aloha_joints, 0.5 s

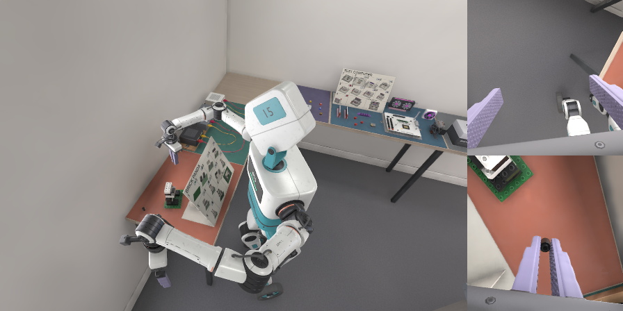R joints 88 63 -87 87 -91 91 -7, 492 -403 954, 0 0 -100, 51 -86 0, 14. L joints 124 35 -110 71 -64 99 -147, 532 255 1149, 0 0 -100, 0 -100 0, 128. Torso joints 386. Base. Camera 400 601 2029, -17 -67 -73, -98 21 4
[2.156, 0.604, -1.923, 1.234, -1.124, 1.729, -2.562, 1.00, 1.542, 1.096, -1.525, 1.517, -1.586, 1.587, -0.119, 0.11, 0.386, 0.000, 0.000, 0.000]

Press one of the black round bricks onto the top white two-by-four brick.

[2.158, 0.602, -1.923, 1.228, -1.122, 1.733, -2.564, 1.00, 1.617, 0.854, -1.534, 1.489, -1.549, 1.643, 0.276, 0.00, 0.384, 0.000, 0.000, 0.000]
